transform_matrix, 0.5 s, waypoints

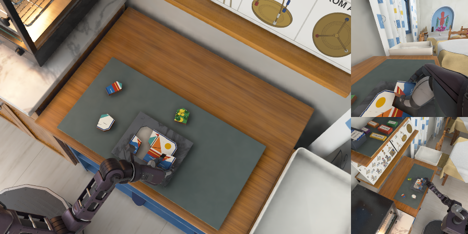R 506 -462 65, 74 -7 -67, -7 -100 3, 18, tips 13 18 104, 13 61 105, 6 38 52, -9 36 47, -18 35 43. Base. Camera 195 -650 1402, 33 17 -93, 53 -85 3
matrix: 0.674 -0.068 0.736 0.506 -0.022 -0.997 -0.073 -0.462 0.739 0.033 -0.673 0.065; gripper: 0.018; thumb: 0.013 0.018 0.104; index: 0.013 0.061 0.105; middle: 0.006 0.038 0.052; ring: -0.009 0.036 0.047; little: -0.018 0.035 0.043
base: 0.000 0.000 0.000

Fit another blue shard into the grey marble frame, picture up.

matrix: 0.672 -0.086 0.736 0.505 -0.047 -0.996 -0.073 -0.462 0.739 0.015 -0.673 0.055; gripper: 0.003; thumb: 0.014 0.033 0.100; index: 0.015 0.045 0.101; middle: 0.006 0.038 0.053; ring: -0.009 0.035 0.047; little: -0.018 0.034 0.043
